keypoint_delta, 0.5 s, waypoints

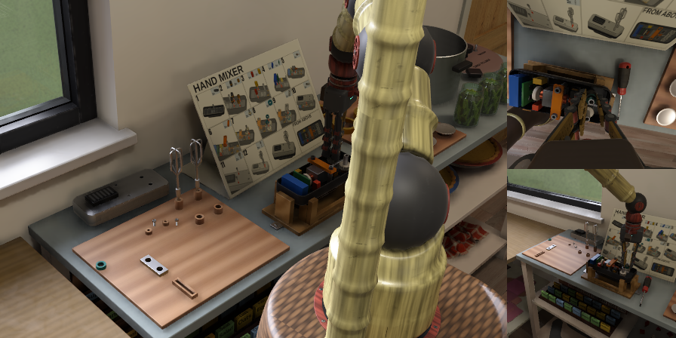R 242 916 1504, 0 100 0, 51 0 86, 20. Base. Camera 1038, 2 55 84, 100 -5 0

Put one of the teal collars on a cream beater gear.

R500506500504500507496500494 B500500500
